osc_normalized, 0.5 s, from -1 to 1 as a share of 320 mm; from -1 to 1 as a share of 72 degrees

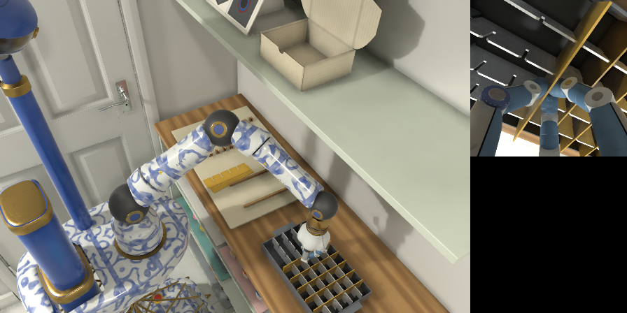R 437 -347 58, -1 4 -100, -13 -99 -4, 0, tips 0 -8 146, 5 4 146, -6 5 145. Base. Camera -97 -723 1126, 41 57 -72, 80 -60 -1

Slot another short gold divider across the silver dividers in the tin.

[-0.002, -0.003, 0.002, 0.000, 0.000, 0.000, 1.00, 0.000, -0.055, 0.030, 0.057, 0.038, 0.041, -0.058, 0.036, 0.041, 0.000, 0.000, 0.000]
